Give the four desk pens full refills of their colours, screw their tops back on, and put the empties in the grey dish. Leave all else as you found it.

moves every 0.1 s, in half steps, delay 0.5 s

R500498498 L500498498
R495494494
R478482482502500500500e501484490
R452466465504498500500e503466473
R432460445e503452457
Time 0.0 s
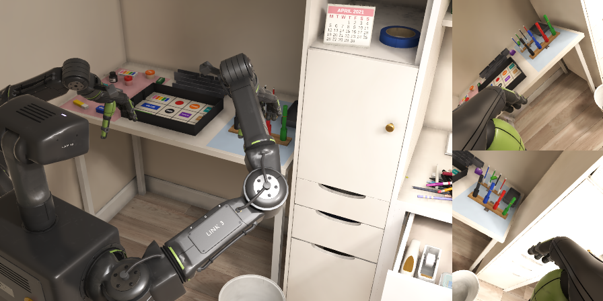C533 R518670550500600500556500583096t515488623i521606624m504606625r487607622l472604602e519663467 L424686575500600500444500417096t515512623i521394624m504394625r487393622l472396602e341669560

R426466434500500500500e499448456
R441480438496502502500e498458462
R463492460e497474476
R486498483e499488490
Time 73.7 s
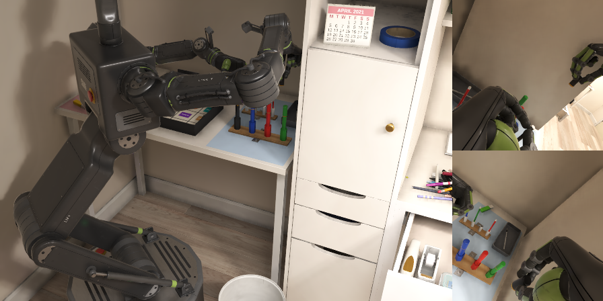C533 R543674632500600500547500588008t515534625i524556626m506558625r490542560l478540554e517635537 L510699670512532406401498486000t518463606i519447607m506457570r490459562l478460556e407701729

Rr500500497l500500498 L500546502
R498498500t501506498r500500497 L500568502
Ri499496499r500501498l500501498 L500574502
L500562502
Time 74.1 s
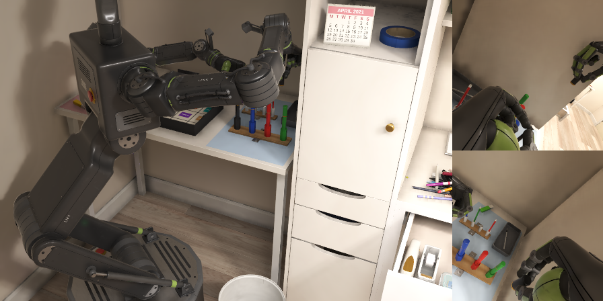C533 R543674632500600500547500588008t515534624i524557626m506558626r490541562l479540555e517635537 L509699670512532406401498486000t518463606i519447607m506457570r490459562l478460556e407702729

Rt501507498 L498544500
L498524500
Rr499501499
hold
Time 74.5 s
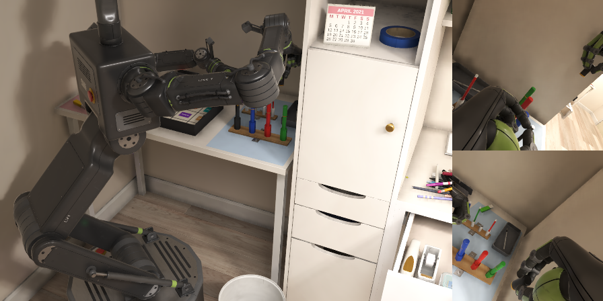C533 R543674633500600500547500588007t515534624i524556625m506557625r490541558l478541553e517635537 L510712670512532406401498487000t518463606i519447607m506457570r490459562l478460556e406707725

hold
R489504511 Li500501500
R477512525 L498494500t499500500i500501500
R460524543500502500500 L498486500t500502500i500498500
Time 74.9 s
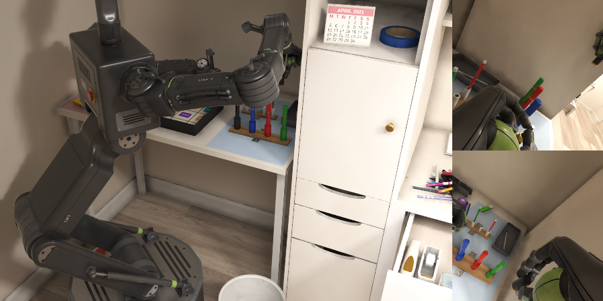C533 R543674633500600500547500588007t515535624i524556626m507557625r490542558l478541552e517635537 L510719670512532406401498487000t518463606i519447607m506457570r490459562l478460556e405710722

R448532556 L498476500t500505501i499495499
R439538565e514486557 L496460500t500508500i498489500m500500501r500500501l500500501
R437540569 L490448503502502500500t500506501m500500502r500500502l500500502
R437538569500502498500 L472450521522508502500t500503500i499494501m500500502e492446541
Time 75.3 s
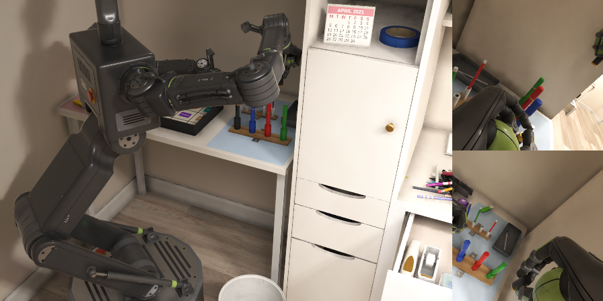C533 R541675635500600500547500588007t515535624i524556626m507557625r490543557l478541552e518635539 L510718670512532406401498487000t517463606i519447607m506457570r490459562l478460556e405710722

R435540570 L450458540543514503500m500500502r500500502l500500502
R435540568502502500500 L433466552557518504500m500500502r500500502
R439542565 L424474557565520503500m500500502
R446544558 L420476559568522498500r500501501
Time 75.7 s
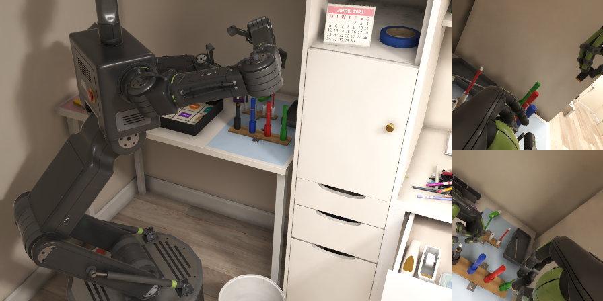C533 R530683649500600500548500588007t515535624i524556626m507557625r490543557l478541552e521633551 L509711671512532406401498487009t517471606i518437607m506457571r490459563l478460557e405707725

R455546549500502500500 L418480557568524496500m500499501l501501501
R469540532e498512553 L418482555568524494500
R483532514 L420482555565522491500
R494518503 L421482551563520489500
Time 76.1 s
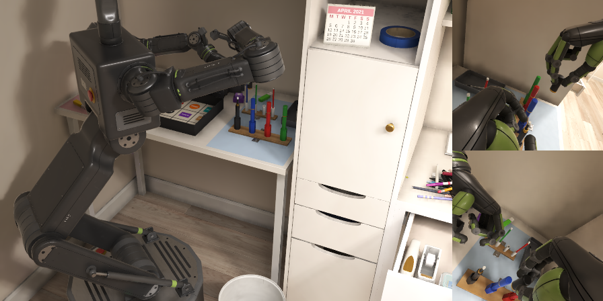C533 R516693664500600500549500587007t515535624i524556626m507557625r490543557l478541552e523633568 L496705682500566425400499498010t517471607i517435608m506457573r490459565l478460559e400690736

L429484546557520490500
R500498496 L447488534543516491500
L466494520526510495500
L485498508512504497500
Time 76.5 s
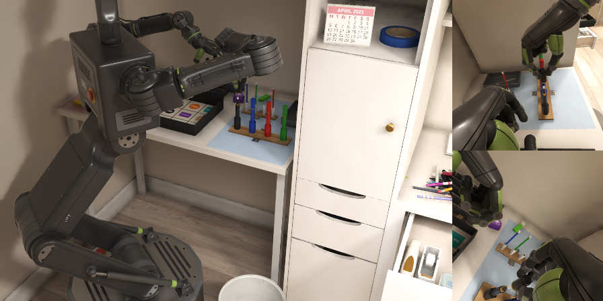C533 R510702672500600500550500587007t515535624i524556626m507557625r490543557l478541552e523636580 L478702697495594466401500515011t517471607i517435608m506456574r490460566l479461560e388677741

L496498500
hold
Rt502506499i499495498
hold
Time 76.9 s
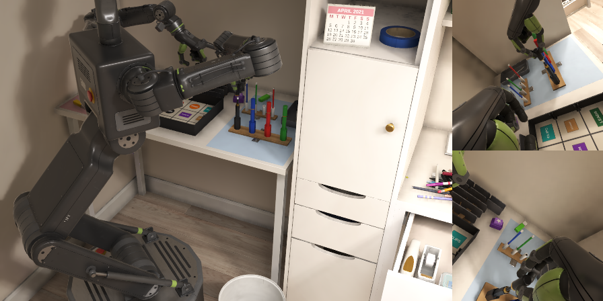C533 R509703672500600500550500587007t515535624i524556626m507557625r490543557l478541552e523636580 L466700706499600498403500526011t517471607i517435608m506456574r490460566l479461560e375669740

hold
R500498496i499496499
R501498494t501505499i499497499m499499499r500499501 L502498496
Rt500504499l501499501
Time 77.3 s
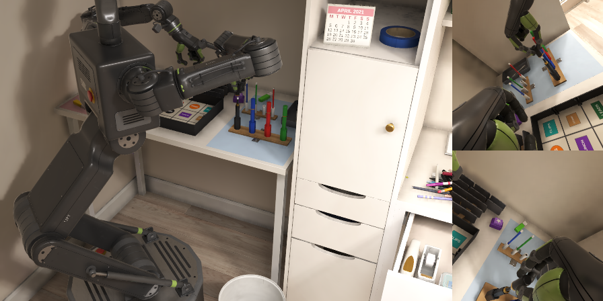C533 R509703672500600500550500587007t515534624i524556626m507557625r490543557l478541552e523636580 L466700707500600500403500526011t517471607i517435608m506456574r490460566l479461560e374668740

Rr500499502
Rm500499500l501499502
Rr500500502
Lt500500501i500499502
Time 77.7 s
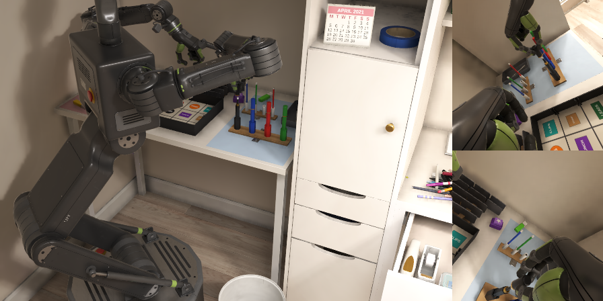C533 R510703671500600500550500587007t516534625i525556626m506557625r490543557l478541552e524636579 L466700706500600500403500526011t517471607i517435608m506456574r490460566l479461560e375669740

Lt500506508i498492510
Lt501519516i497478516
Lt500532515i498470513
Lt500530508i500471504
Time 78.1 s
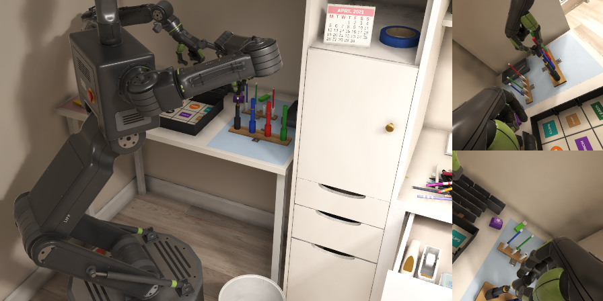C533 R510703671500600500550500587008t515534625i524556626m506558625r490542560l479540554e524636579 L466700706500600500403500526011t517471607i517435608m506456574r490460566l479461560e375669740

Lt498521500
Lt498510499
Lt498504499
hold
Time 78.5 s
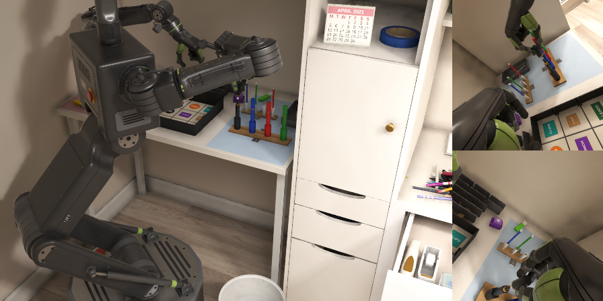C533 R510703671500600500550500587008t515534625i524556626m506558625r490542560l479540555e524636579 L466700706500600500403500526042t518491623i514411625m506456574r490460566l479461560e375669740

hold
hold
hold
hold
Rt501504499
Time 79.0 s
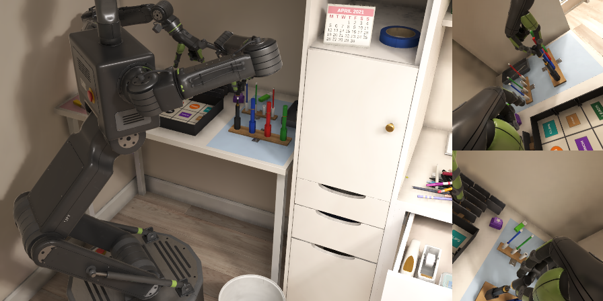C533 R510703671500600500550500587008t515534625i524556626m506558625r490542561l478540555e524636579 L466700706500600500403500526071t515512623i515395624m506456574r490460566l479461560e375669740

hold
hold
hold
hold
Rl500500501
Ri499497499
hold
Rr500499501
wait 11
R500504498 Lt500485501i500516501
R500510498 Lt500484501i500517501
R498516496 Lt500487500i500514500
R498520496 Lt500488500i500513500
R498526498 Lt499486500i500514500
R500528498 Lt500486500i500513500
R500524496500508500500 Lt500489500i500512500
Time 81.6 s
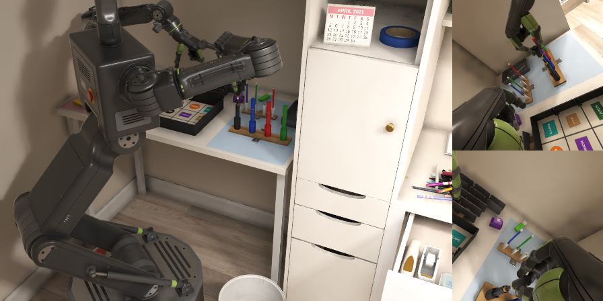C533 R510704671500600500550500587008t515534625i524556626m506558625r490541561l478540556e524637580 L466700706500600500403500526052t516500625i515409625m506456574r490460566l479461560e375669740

R500518496500522500500 Lt500491500i500511500
R500510496500560500500 Lt500492500i500504500
R500502498500598498500 Lt500492500i500504500
R500500498500618498500 Lt500499499i500503499
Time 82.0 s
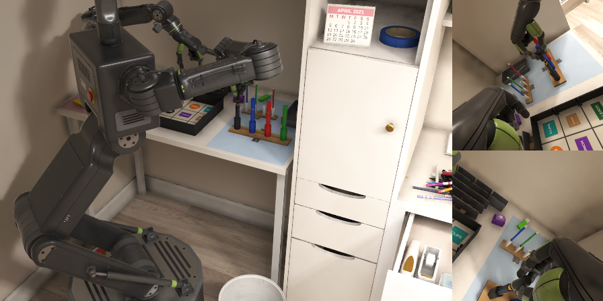C533 R510709671500600500550500587008t515534625i524556626m506558625r490541561l478540556e524641580 L466700706500600500403500526028t515484624i515425625m506456574r490460566l479461560e375669740

R500500498500622498500m501499500r500500499 Lt500494498i501511498m500500498r500499498l500499498
R500500498500622498500e457514599 Lt500497500i500502500m500501500r500499500l500499500
R500500496498622500500l501500499 Lt501491498i501505498m500500499r500500499l500500499
R500500496498622500500e462548573 Lt500500501i500496501m500500501r500500501l500500501
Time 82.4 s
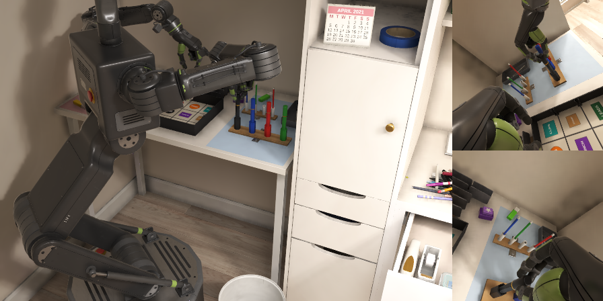C533 R510712671499600500581500559008t515534625i524556626m506558625r490541561l478540556e523642590 L466700706500600500403500526013t515473625i515434625m506456574r490460566l479461560e375669740

R500500496498622500500 Lt500498500i500502500
R500500496498622500500t502503499i499498499m500500499r500500501l500500501e458522557 Lt499504501i499494501
R498500496498622500500e455492549 Lt500495499i500504499m500500499r500500499l500500499
R498500496500622500500t502504499e460488543 Lt499502501i499497501m500500501r500500501l501500500
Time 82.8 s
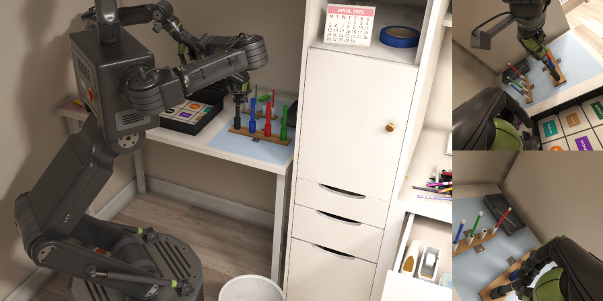C533 R510712671500600501597500474008t515534625i524556626m507558625r490541561l479540555e515645610 L466700707500600500403500526004t515468623i516440624m506457573r490459565l479461559e375669740

R500498496500620500500t502508498i499496499m499497500e473500527 Lt500502501r500500501
R500498496502620500500t502513496i498493498m499495499r500501499l500500499 Lm500500501l500500501
R500498496502620500500t502518494i498490497m499492497r500501497l500501498
R500500496500620500500t502515495i498491497m500494497l501501498e531536472
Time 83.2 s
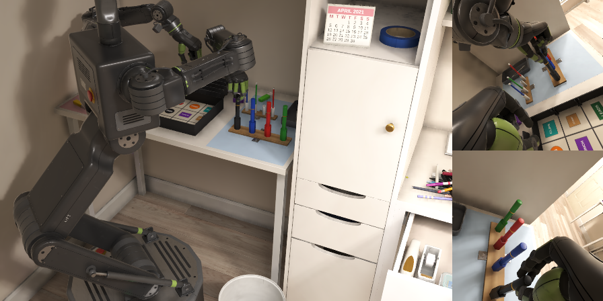C533 R510712671500600499539500408008t515534624i524556625m507558625r490541561l478540556e506650622 L466700706500600500403500526005t515467624i516439624m506456574r490460566l478461559e375669740

R500500496500620500500t502512496i499492497m500495498r500501497l501501498
R500500496500620500500t502510497i499494498m500497499r500501497l500501498
R500498496500622500500t501508498i499495498m500498499
R500498498500622500500t501506498i498496498m500499499l500500499
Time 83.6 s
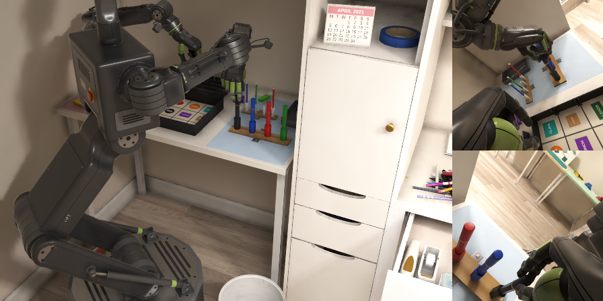C533 R510712671500600500453500412006t515535624i524556626m506557625r490541560l478540555e505653624 L466700706500600500403500526007t515469625i515437625m506457575r490460566l479461560e375669740

R500498496500612500500t501505498i499497498
R498498496502570500500t502504499i499497499r500500501l501499501
R498498496502526500500t502508498i499495499m500497499
R498498498t503514496i498492498m500494498
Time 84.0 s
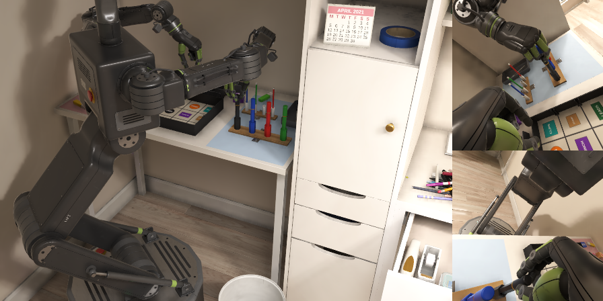C533 R510713671500600499402500482006t515535624i524556626m506557625r490542557l478542552e517656608 L466700706500600500403500526008t515469625i515437625m506457575r490460566l478461560e375669740

Rt502512496i498493497m500495498r500500499l500501499
Rt502510497i498494498
Rt501508498i499495498m500497499
R500498498502496500500t501504499i500497499m500499499
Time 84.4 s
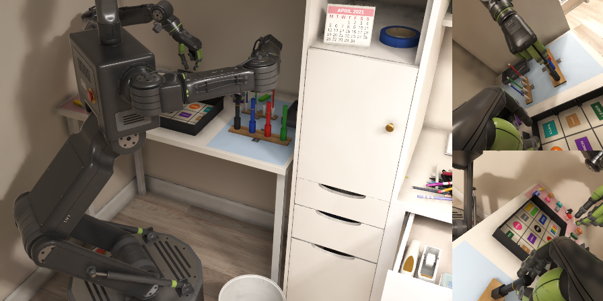C533 R510712671500600500407500536007t515535624i524556626m506558625r490542557l479541553e523655593 L466700706500600500403500526008t515469625i515437625m506457575r490460566l478461560e375669740

R498498498500488500500t500500499i500499500m500501500r500500501l500499501
R498498498500456500500t500498500i500502500m500502500
R500498500500414500500t500496500i500504500m500504500
R500498500500388500500t500494500i500509499m500507500r500500502l500500502
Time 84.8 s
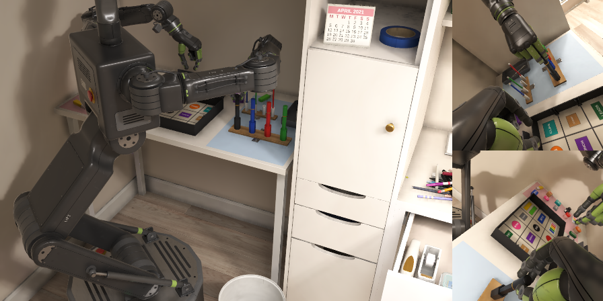C533 R510712671500600500406500535007t515535624i524556626m506557625r490542557l478542552e523655593 L466700706500600500403500526008t515469625i515437625m506457575r490460566l478461560e375669740

R498498498500378500500m500507500l501499504
R498498496502376500500t500498500m500503500r500497504l500500503
R497496494502378498500i500501500r500497504l500500503e441478571
R499496494500380498500r500498504l500500502e451462552 Le500496500
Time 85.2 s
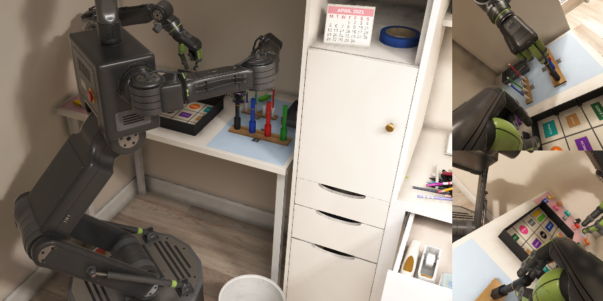C533 R510712671500600500400500503012t515532624i524559626m506560625r490542558l478541553e520657603 L466700706500600500403500526008t515469625i515437625m506457575r490460566l478461560e375669740

R499496494498380498500
R502496498500378500500r500501503l501499502e491476509
R500504496498378500500e509496491
R500498498500380500500e525500471
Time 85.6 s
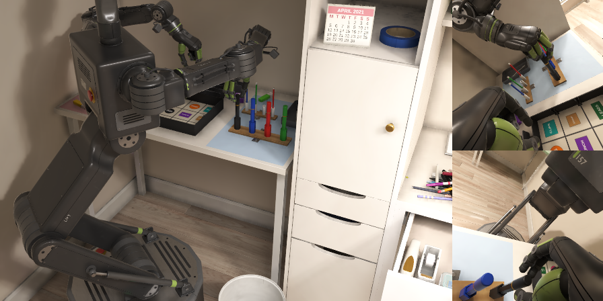C533 R510713671500600501435501424022t515528624i524566625m506565625r490539562l478541556e507655621 L466700707500600500403500526008t515469625i515437625m506457575r490460566l478461560e375670740

R500496498500380500500e534506462
R500496498500380500500e539500451
R498496500502380500500e534470448
R498498498502380500500
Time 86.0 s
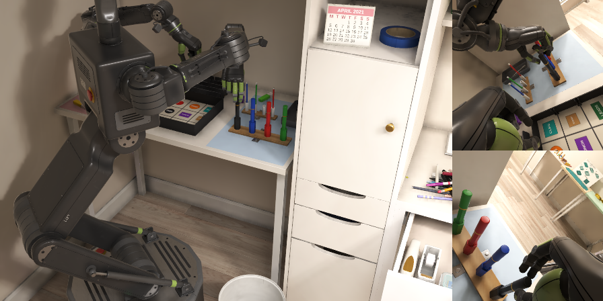C533 R510713671500600500520500402022t515528624i524566625m506565625r490540566l479540559e505650623 L466700706500600500403500526008t515469625i515437625m506457575r490460566l478461560e375668740

R498498496500380500500
R500498496500380500500
R500498498500380500500
R498498496500412500500
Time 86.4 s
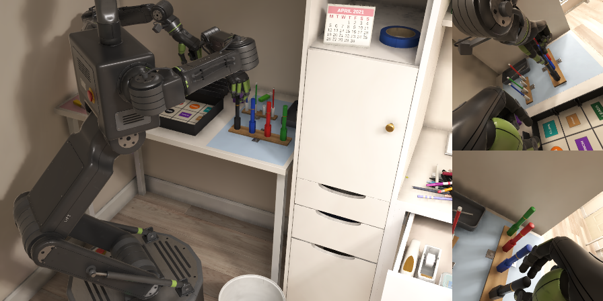C533 R510712671500600500589500454022t515528624i524565625m506565625r490540566l479539559e513648613 L466700706500600500403500526008t515469625i515437625m506457575r490460566l478461560e375669740

R498498496500460500500
hold
hold
hold
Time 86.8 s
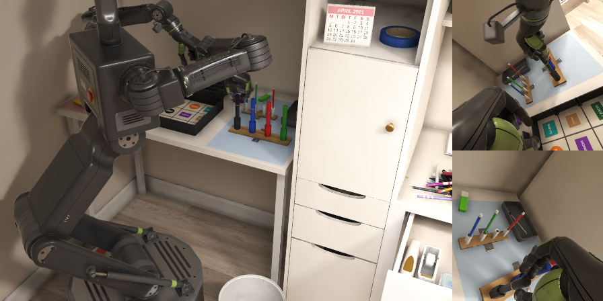C533 R510712671500600500591500541022t515528624i524565625m506565625r490540566l479539559e521642595 L466700706500600500403500526008t515469625i515437625m506457575r490460566l478461560e375669740

hold
hold
hold
hold
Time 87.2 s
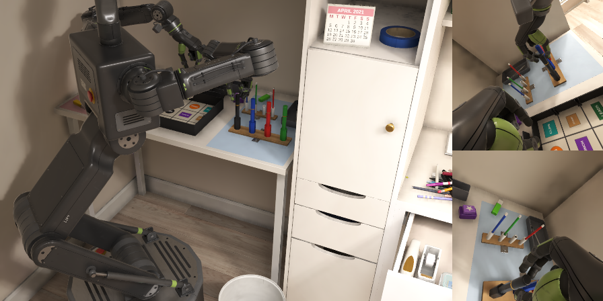C533 R509712671501600500582500557022t515528624i524565625m506565625r490540566l479539559e522642591 L466700707500600500403500526008t515469625i515437625m506457575r490460566l478461560e375668740

R500498498t500505500i500496500m500496500
R500498498500502500500
R500498498500504500500i500496500m500496500
R500498498500506500500t500504500i500496500m500496500
R500498498500508500500t500504500i500496500m500496500
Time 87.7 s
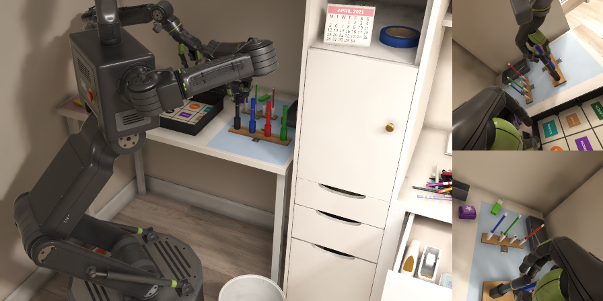C533 R510712671500600500583500556022t515528624i524565625m506565625r490540566l479539559e522642591 L466700706500600500403500526008t515469625i515437625m506457575r490460566l478461560e375669740

R500498498500516500500t500501500i499500500m501500500
R500498498500554500500t500507498i499498499m500499499r500500499l500500499
R500500496500596500500t501512496i499496498m500496498r500500497l500500497
R498500498500618500500t502512496i499494498
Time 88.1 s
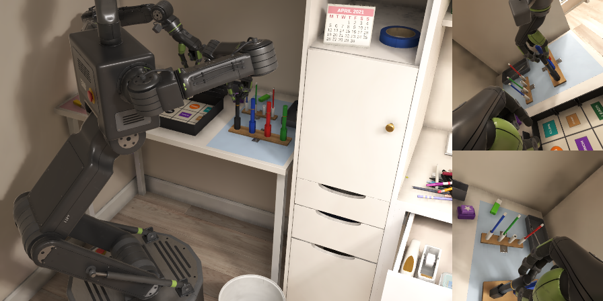C533 R510712671500600500584500554012t515533624i524560625m506560625r490540566l479539559e522642592 L466700706500600500403500526008t515469625i515437625m506457575r490460566l478461560e375668740

R500498498500622498500t502512496i499494498m500495498r500500497l501500497
R500498496500622498500t502514495i499493498m500494498r500500497e462546573
R500498496500620498500m500494497l501501498
R499498494500620500500t502516494i498491497m499493497r500500497l500500498e460520557
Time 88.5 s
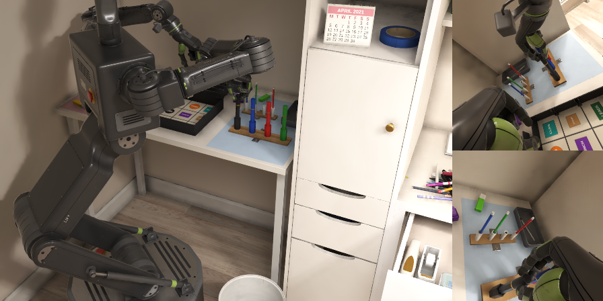C533 R510712671500600500598500518008t515536624i524560625m506558624r490540565l479539558e519643601 L466700706500600500403500526008t515469625i515437625m506457575r490460566l478461560e375668740

R500498496500620500500l500500498e457490549
R502498496500620498500r499500497l500500498e462486538
R500498496500620500500e473500529
R500498496502620500500
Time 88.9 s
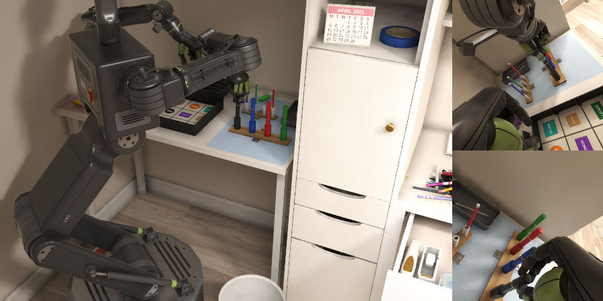C533 R510713671500600500575500434007t515537624i524559625m506557624r491540561l479540555e511651616 L466700707500600500403500526008t515469625i515437625m506457575r490460566l478461560e375669740

R500498496502620500500r500501499l500501499
R502498496500620500500e529532471
R502500496500622500500
R500498496500622500500r500502499l500501499
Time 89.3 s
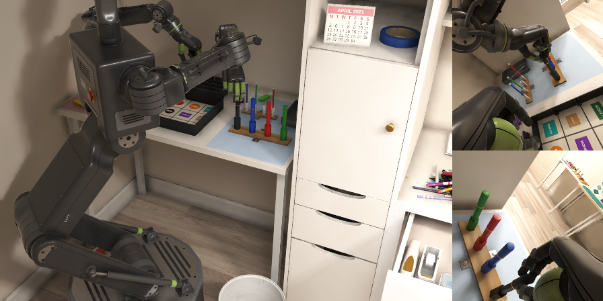C533 R510713671500600499495499400006t515537624i524559625m505557624r490540558l479540552e503650625 L466700707500600500403500526008t515469625i515437625m506457575r490460566l478461560e375668740

R500498496502620500500
R500498496502620500500
R500498496502614500500
R498498498502572502500
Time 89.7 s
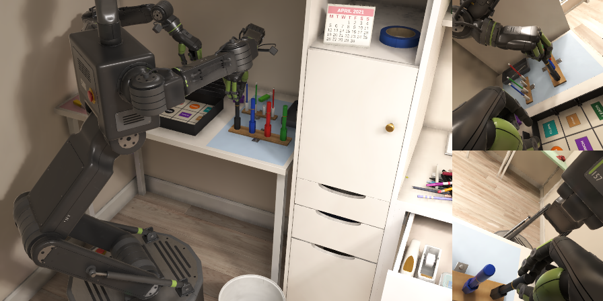C533 R510713671500600499419500441006t515537624i524559625m505557624r490540557l478541551e509656619 L466700706500600500403500526008t515469625i515437625m506457575r490460566l478461560e375669740

R498498498504526502500
R498498498502504500500t502513496i499493498m500495498r499501499
Rt501510497i499494499m501496499
hold
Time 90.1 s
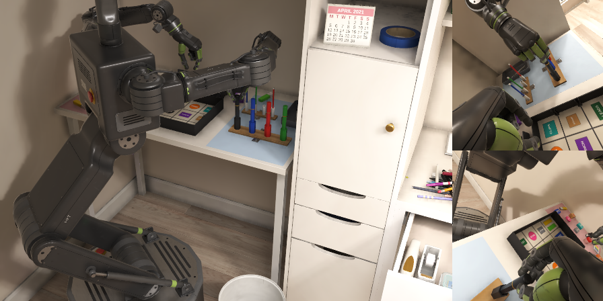C533 R510713671500600499403501524006t515537624i524559625m505557624r490542556l478542551e522654597 L466700706500600500403500526008t515469625i515437625m506457575r490460566l478461560e375669740

R500498496t501508498i499496499m500497499
R500498498502492500500t500503499i500499499m499499499
R500498498502478500500t500499500i500501500m499501500
R500500498500440498500t500497500i500503500m500503500
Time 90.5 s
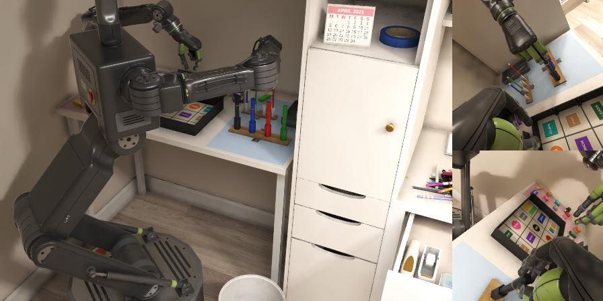C533 R510713671499600499407500536006t515536624i524559625m506557624r490543556l478542551e523654593 L466700707500600500403500526008t515469625i515437625m506457575r490460566l478461560e375669740

R500500498500400498500t500496500i500505500m500505500
R498498500500382500500t500494500i500506500m500507500r500498504l500498504
R498496498500378500500i500503500r500499503l500499503 L498498498
R498498496500378500500m501503500r500498506l501498506
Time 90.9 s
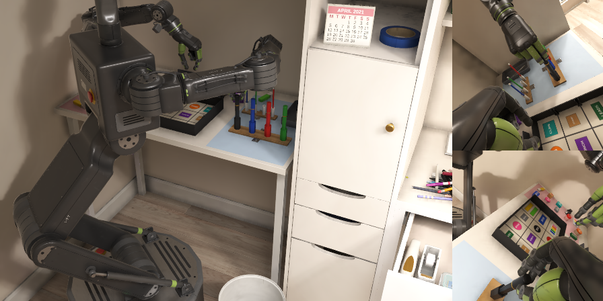C533 R510713671500600500404499529009t515535624i524560625m505558625r489543555l478542551e523655595 L466700706500600500403500526008t515469625i515437625m506457575r490460566l478461560e375669740

R497496494500378498500l501499503e445476564
R500496496500378498500l500500503
R502496496500378498500m500500501r500500502l500500502
R500500496498380500500r500500502e496482502
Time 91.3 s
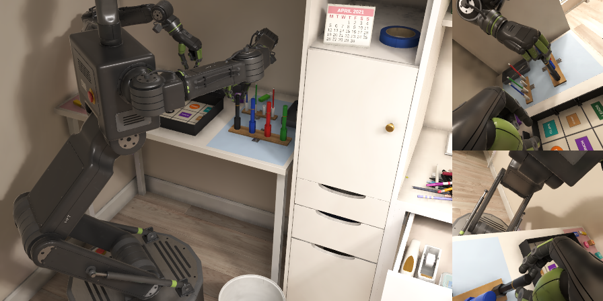C533 R510713671500600500413500451021t515529624i524566625m505565625r490541558l478541553e512657616 L466700707500600500403500526008t515469625i515437625m506457575r490460566l478461560e375669740

R500498496498380500500r500500502e514490482
R500496498500380500500r500500502l501500501e529502469
R500496498502380500500l501500501e538504458
R500498498502380500500e539496451
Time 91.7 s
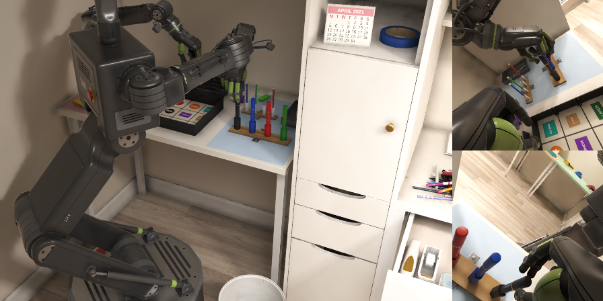C533 R510713671500600500484500401022t515528624i524565625m506566625r490540563l478540557e504651624 L466700706500600500403500526008t515469625i515437625m506457575r490460566l478461560e375668740

R500496498500380500500e534460444
R498496498500380500500
R498498496500380500500e540474421
R498500496500380500500
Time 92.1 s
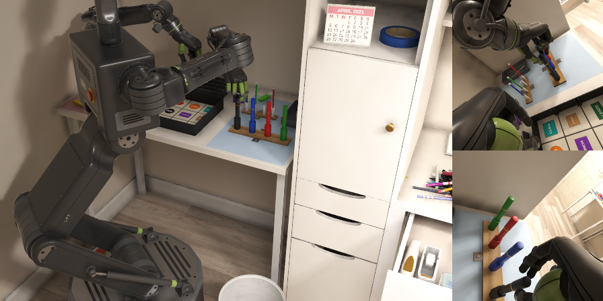C533 R510713671500600500567500426022t515528624i524565625m506566626r490540565l479539559e509650618 L466700706500600500403500526008t515469625i515437625m506457575r490460566l478461560e375668740

R500498498500388500500
R500496498500430500500
R498496498500474500500
hold
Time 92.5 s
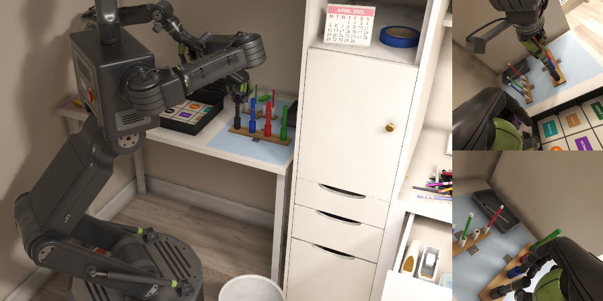C533 R510712671500600500600500506022t515528624i524565625m506566626r490540566l479539559e518643603 L466700706500600500403500526008t515469625i515437625m506457575r490460566l478461560e375668740

hold
hold
hold
R502498496502502502500t500504500i500495500m500494500
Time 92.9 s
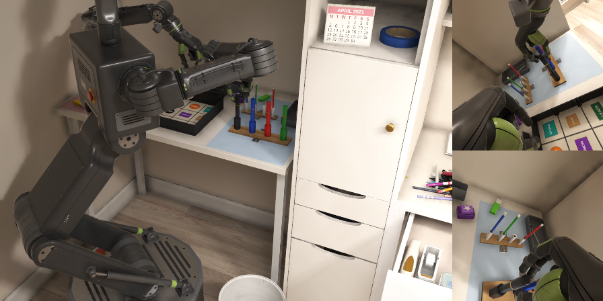C533 R510712671501600500582500557022t515528624i524565625m506566626r490540566l479539559e522642591 L466700706500600500403500526008t515469625i515437625m506457575r490460566l478461560e375668740

R502498496500504502500
R500498498500506500500t500504500i500495500m500494499
R500498498t500504500i500496500m500496499
R500498498500506500500t500504500i500497500
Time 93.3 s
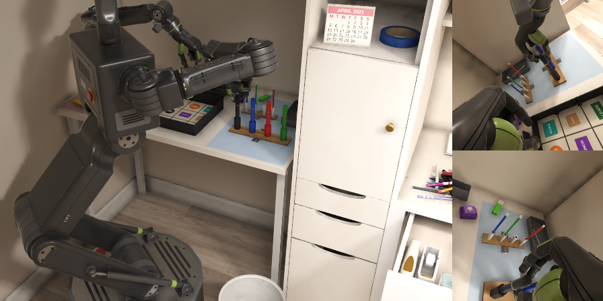C533 R509712671501600500582500557022t515528624i524565625m506566626r490540566l479539559e522642591 L466700706500600500403500526008t515469625i515437625m506457575r490460566l478461560e375668740

R500498496500516500500t500502499
R500500498500556500500t501509497i499495498m500496498r500500498l500500499
R500500498500598500500t502515495i498492497m499493497r500500497l500500497
R498498500500616498500t502516494i498492497m499493497l501500497
